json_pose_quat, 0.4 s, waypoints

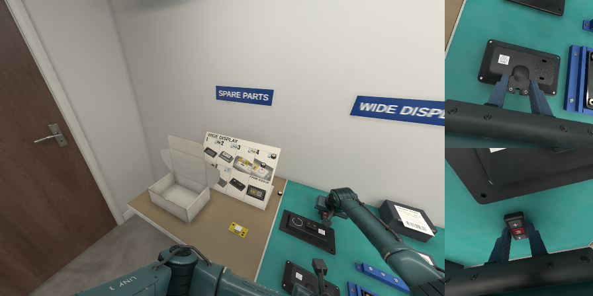R 660 -361 18, 43 -16 -89, 34 94 0, 29. L 336 -196 37, 52 -19 -83, -34 -94 0, 36. Base. Camera 119 16 605, 87 15 -48, 17 -98 0
{"right": {"position": [0.660, -0.361, 0.018], "rotation": [0.234, 0.169, 0.957, -0.042], "gripper": 0.029}, "left": {"position": [0.336, -0.196, 0.037], "rotation": [0.052, 0.943, -0.167, 0.283], "gripper": 0.036}, "base": [0.000, 0.000, 0.000]}

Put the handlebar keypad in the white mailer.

{"right": {"position": [0.661, -0.361, 0.072], "gripper": 0.000}, "left": {"position": [0.338, -0.193, 0.091], "rotation": [0.050, 0.943, -0.163, 0.286], "gripper": 0.000}}
